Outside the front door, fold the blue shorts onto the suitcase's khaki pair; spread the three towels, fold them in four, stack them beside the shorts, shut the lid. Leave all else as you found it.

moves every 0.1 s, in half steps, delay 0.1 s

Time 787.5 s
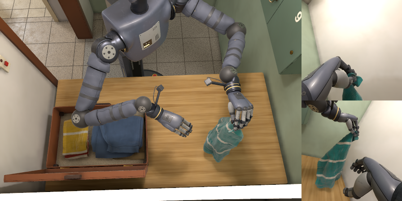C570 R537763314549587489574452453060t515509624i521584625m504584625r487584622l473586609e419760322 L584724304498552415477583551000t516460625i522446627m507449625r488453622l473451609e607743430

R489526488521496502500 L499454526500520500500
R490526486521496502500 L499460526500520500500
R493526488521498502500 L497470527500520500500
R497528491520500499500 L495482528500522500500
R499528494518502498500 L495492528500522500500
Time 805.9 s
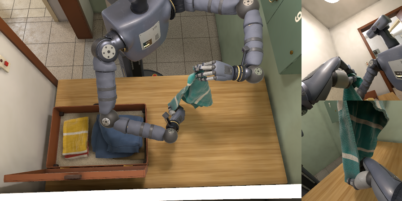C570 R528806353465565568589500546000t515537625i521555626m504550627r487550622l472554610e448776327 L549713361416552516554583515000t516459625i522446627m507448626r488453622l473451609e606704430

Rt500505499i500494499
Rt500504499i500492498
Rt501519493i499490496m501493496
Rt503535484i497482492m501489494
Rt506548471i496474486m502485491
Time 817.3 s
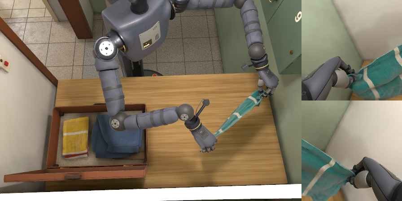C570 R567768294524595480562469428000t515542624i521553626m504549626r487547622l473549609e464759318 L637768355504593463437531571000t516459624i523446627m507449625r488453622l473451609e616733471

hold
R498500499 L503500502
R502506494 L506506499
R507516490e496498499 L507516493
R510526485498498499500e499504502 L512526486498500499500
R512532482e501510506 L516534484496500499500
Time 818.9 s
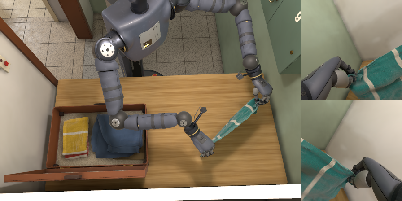C570 R570789291530592474561460431000t515542624i521553626m504549626r487547622l473549609e460770323 L639789352507589455439539569000t516459624i523446627m507449625r488453622l473451609e614746470

R480532523 L480530525
R476532525e477512506 L480530525
R476528525502500501500 L478530526502500501500
R476528525 L478528526
R476528525502502501500 L478528526502500501500
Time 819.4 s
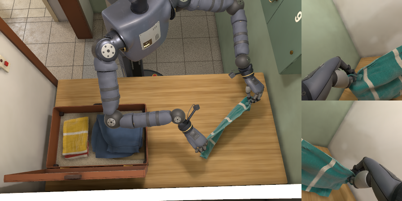C570 R564797298530592474561460431000t515542624i521553626m504549626r487547622l473549609e454774325 L633797358507589455439540569000t516459624i523446627m507449625r488453622l473451609e612751476

R476530525 L478530526
R479530524502500501500 L478530526502500501500
R479528524 L479528527503500502500
R477528523503500502500 L480528525e496500517
R476530525 L479528524
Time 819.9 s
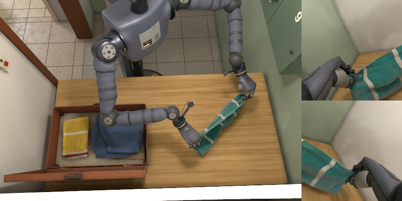C570 R558805305530592475561461431000t515542624i521553626m504549626r487547622l473549609e448779329 L627805365506590456439538569000t516459624i523446627m507449625r488453622l473451609e610754482

R477528523501500503500 L479528524502500501500
R479528524502500504500 L479530527503500502500
R479528524503500502500 L478530526503500502500
R478530526 L479530524503500502500
R476530525502500501500e479506505 L479528524503500502500
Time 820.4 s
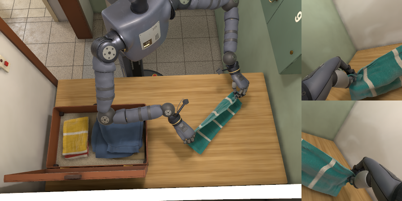C570 R552813311527593477562464430000t515542624i521553626m504549626r487547622l473549609e443782332 L621813372504591458438536570000t516459624i523446627m507449625r488453622l473451609e608755487

R477530523503500502500e482504505 L478528526
R478528522503500502500 L478530526503500502500
R479530524503500502500 L480530525
R478530526503500502500 L480530525503500502500
R479528524 L479530524
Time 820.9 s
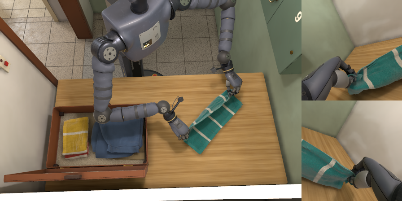C570 R546821318526594479562467429000t515542624i521553626m504549626r487547622l473549609e438784335 L615821378503592460437533571000t516459624i523446627m507449625r488453622l473451609e605758491

R477528523503500502500 L479528524503500502500
R477528523502500504500 L478528526505500503500
R477530523502500504500 L478528526
R479530524505500503500 L479530524503500502500
R479528524505500503500 L480528525505500503500
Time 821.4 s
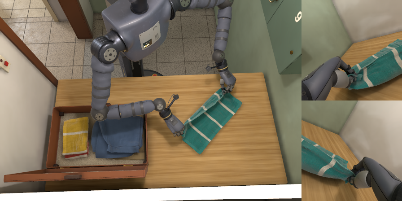C570 R540829325523595481563470429000t515542624i521553626m504549626r487547622l473549609e433787339 L609829385501593463437529572000t516459624i523446627m507449625r488453622l473451609e603760495

R476528525505500503500 L480528525505500503500
R477528523503500502500e486502507 L478530526505500503500e497500508
R479528524503500502500 L478530526505500503500
R479528524502500504500 L480528525503500502500
R479528524502500504500 L480528525503500502500
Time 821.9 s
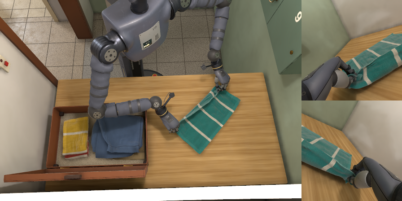C570 R534837331521597485564475428000t515542624i521553626m504549626r487547622l473549609e429788341 L603837392498594466436525573000t516459624i523446627m507449625r488453622l473451609e601761497

R482524519 L484524520
R487518513502500501500 L488516514502500501500
R493510507 L494508508
hold
hold
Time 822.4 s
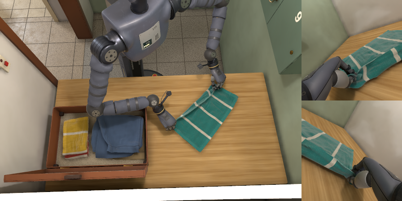C570 R530843336519597486565477427000t515542624i521553626m504549626r487547622l473549609e426789344 L599842397496595468436523573000t516459624i523446627m507449625r488453622l473451609e599763499

R498498499
L500500500t506457473i496529485
L498500503t504471484i497518492m498504496r499493501l498493501
L497500505t500500498i499494500m498488500r499483501l497484502
L496498507t499523500i499481499m499476500r499474500l500473500
L496496507t500527501i499479499m499478500r500481499
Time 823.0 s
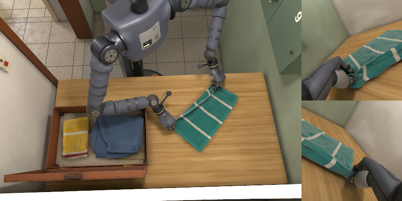C570 R530843336519597486565477427000t515542624i521553626m504549626r487547622l473549609e426789344 L599843397496595468436522573000t515458624i522445627m505446625r487446623l471445610e599763499

L494496506t500525501i499480498m499484500r501490499
L494498506t500510500i500492499m499494500r501493499l501494499
L494498506t500502500
L494498506t500499500i500501500m500501500
L494498506
